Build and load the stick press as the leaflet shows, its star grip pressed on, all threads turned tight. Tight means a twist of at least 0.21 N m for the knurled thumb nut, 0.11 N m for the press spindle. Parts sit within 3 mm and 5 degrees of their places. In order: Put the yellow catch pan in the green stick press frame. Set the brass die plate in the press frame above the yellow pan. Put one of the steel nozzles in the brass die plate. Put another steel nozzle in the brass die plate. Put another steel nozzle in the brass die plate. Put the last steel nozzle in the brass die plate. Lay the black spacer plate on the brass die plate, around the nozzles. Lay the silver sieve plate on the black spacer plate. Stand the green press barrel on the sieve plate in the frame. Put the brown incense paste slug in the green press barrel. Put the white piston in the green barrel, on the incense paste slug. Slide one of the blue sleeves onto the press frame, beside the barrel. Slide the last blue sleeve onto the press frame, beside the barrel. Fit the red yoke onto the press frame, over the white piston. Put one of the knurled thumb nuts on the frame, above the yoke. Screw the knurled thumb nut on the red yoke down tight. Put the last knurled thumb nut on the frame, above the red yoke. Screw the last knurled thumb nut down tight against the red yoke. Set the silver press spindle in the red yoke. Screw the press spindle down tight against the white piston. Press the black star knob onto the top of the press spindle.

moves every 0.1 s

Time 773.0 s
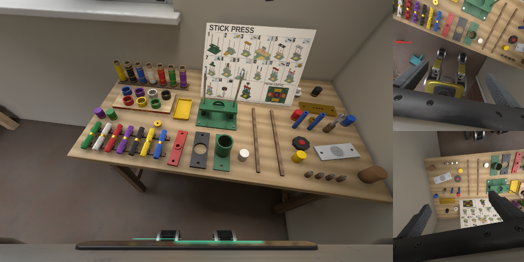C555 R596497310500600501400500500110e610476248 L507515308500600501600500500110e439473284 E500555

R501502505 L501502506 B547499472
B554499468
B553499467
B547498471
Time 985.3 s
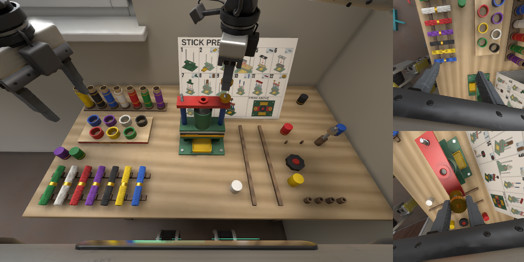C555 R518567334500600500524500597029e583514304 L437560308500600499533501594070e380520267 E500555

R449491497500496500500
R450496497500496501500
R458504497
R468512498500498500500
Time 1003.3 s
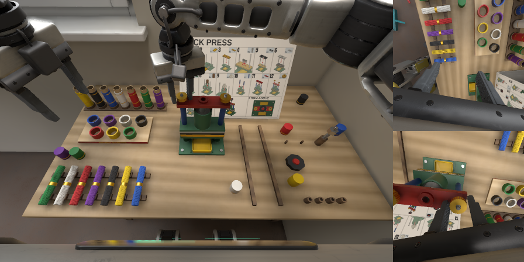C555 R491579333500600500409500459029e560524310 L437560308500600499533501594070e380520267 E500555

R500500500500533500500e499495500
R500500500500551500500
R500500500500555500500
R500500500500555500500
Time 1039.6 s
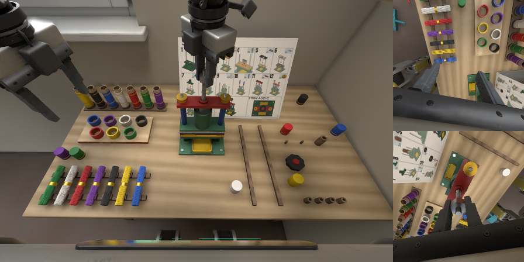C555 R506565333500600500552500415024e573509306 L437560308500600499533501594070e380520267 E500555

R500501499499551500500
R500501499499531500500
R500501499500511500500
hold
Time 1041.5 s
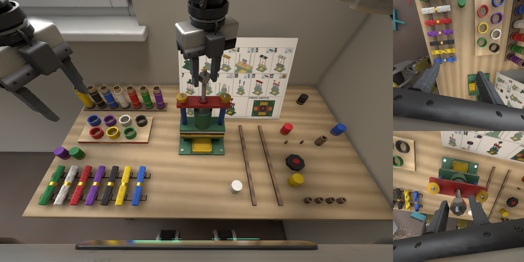C555 R507565333500600500587500549039e574513307 L437560308500600499533501594070e380520267 E500555

R500500500500445500500
R500500500500445500500
R500500500500446500500
R500500500500446501500e501501500
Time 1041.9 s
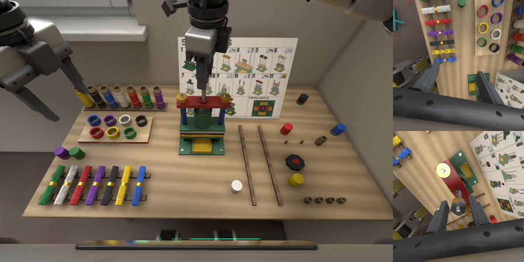C555 R506565333500600500522500597039e573515307 L437560308500600499533501594070e380520267 E500555

R500500500500445501500
R500500500500445500500
R500501500500445500500
R500501500500445500500
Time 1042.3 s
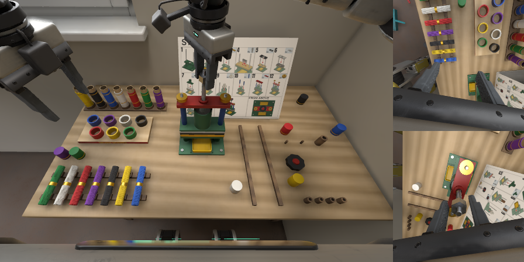C555 R506565333500600500442500582039e574517307 L437559308500600499533501594070e380520267 E500555

R500500500500445500500
R500500500500449500500
R500500500500469500500
R500500500500489500500
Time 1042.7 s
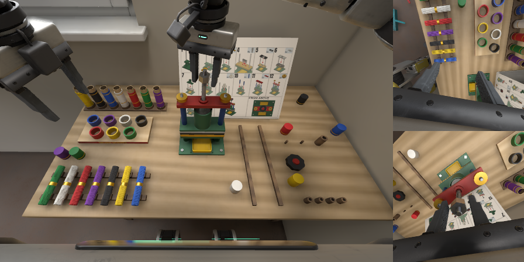C555 R507565333500600500406500535039e574518307 L437559308500600499533501594070e380520267 E500555

hold
R500500500500500500480
R500500500500501500500
hold
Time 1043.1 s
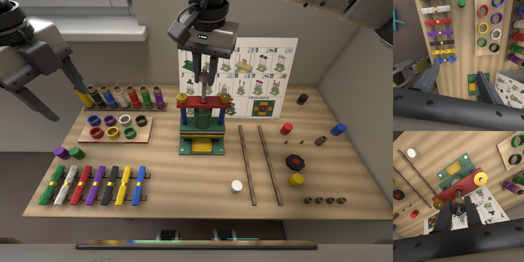C555 R506565333500600500406500535024e574518307 L437560308500600499533501594070e380520267 E500555

hold
R500500500500504500500
R500500500500523500500
R500500500500544500500
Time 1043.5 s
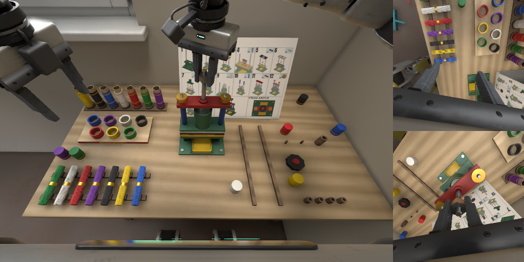C555 R506565333500600500418500557024e574518307 L437559308500600499533501594070e380520267 E500555

R500500500500553500500
R500500500500554500500
R501500499500555500500e501494499
R501500499500555500500
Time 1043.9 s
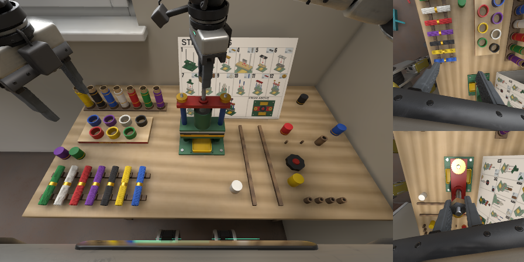C555 R506565333500600500487500599024e574516307 L437560308500600499533501594070e380520267 E500555

R500500499500555500500
R500500499499555500500
R500500499499555500500
R500500499500555500500
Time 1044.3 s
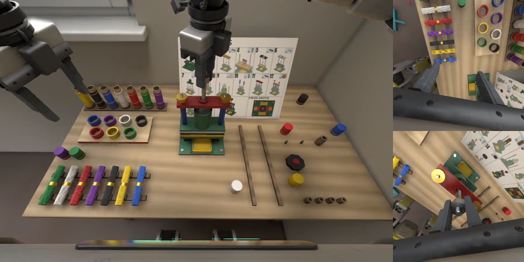C555 R506565333500600500565500576024e574515307 L437560308500600499533501594070e380520267 E500555

R500500499500555500500e499493499
R500500499499554500500
R500500499499554500500
R500500499500555500500
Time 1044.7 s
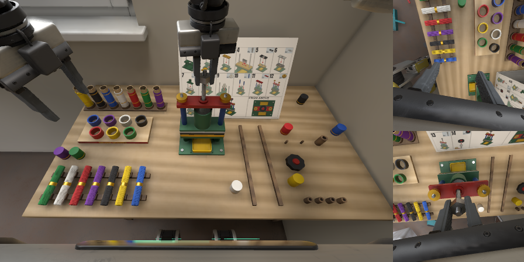C555 R506565333500600500600500503024e574512306 L437560308500600499533501594070e380520267 E500555

R500500499500555500500
R500500499500555500500
R500500499500555500500
R500500499499555500500e499491498
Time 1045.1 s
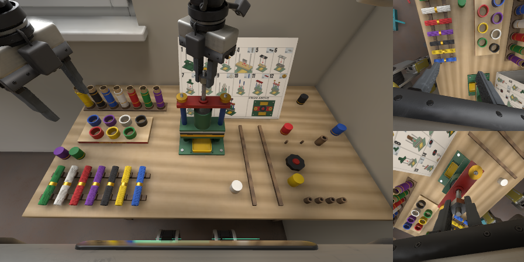C555 R506565333500600500569500428024e574510306 L437559308500600499533501594070e380520267 E500555

R500500499499555500500
R500500499500551500500
R500500499500531500500
R500500499500511500500
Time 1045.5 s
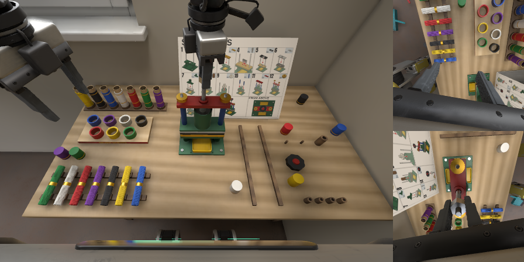C555 R506565333500600500517500401024e573507305 L437560308500600499533501594070e380520267 E500555

hold
hold
R500500499500476500515
R500500499500453500500
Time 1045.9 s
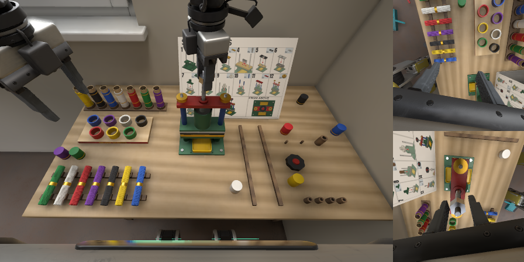C555 R506565333500600500539500408039e573507305 L437560308500600499533501594070e380520267 E500555

R500500500500445500500
R500500501500445500500
R500500501500445500500
R500500500500445500500
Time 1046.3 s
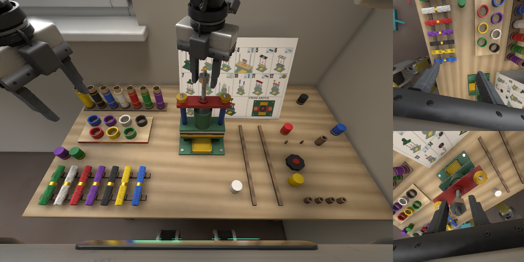C555 R506565333500600500595500468039e574511306 L437560308500600499533501594070e380520267 E500555

R500500500500445500500
R500500500500445500500
R500500500500446500500
R500500500500446500500
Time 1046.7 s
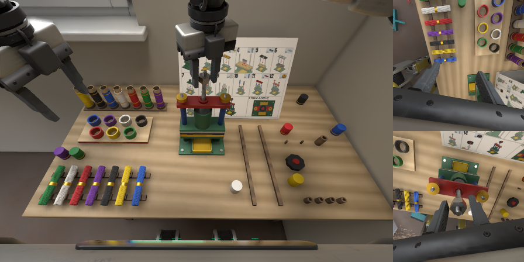C555 R507565333500600499587500549039e574514307 L437560308500600499533501594070e380520267 E500555

R500500500500445500500
R500500500500445501500
R500500500500445500500e501502500
R500500500500445500500
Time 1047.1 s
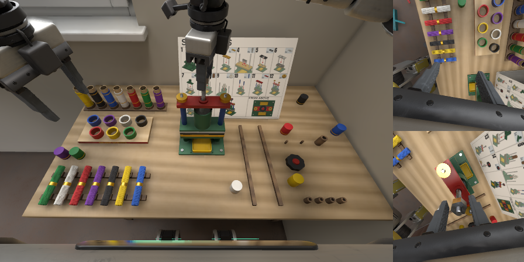C555 R506565333500600500522500598039e574516307 L437560308500600499533501594070e380520267 E500555

R500500500500445500500
R500500500500445500500
R500500500500445500500
R500500500500446500500
